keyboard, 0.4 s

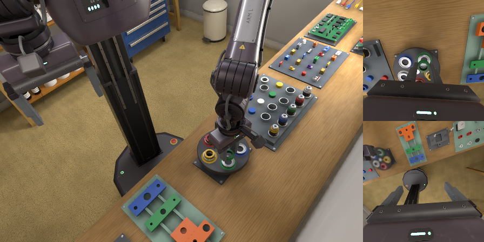R -251 323 336, 0 100 0, -83 0 -55, 110. L 74 634 402, 0 100 0, -82 0 -57, 30. Base. Camera 1581, -8 76 64, 99 10 0

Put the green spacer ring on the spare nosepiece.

L> a2 f15 s2 x30
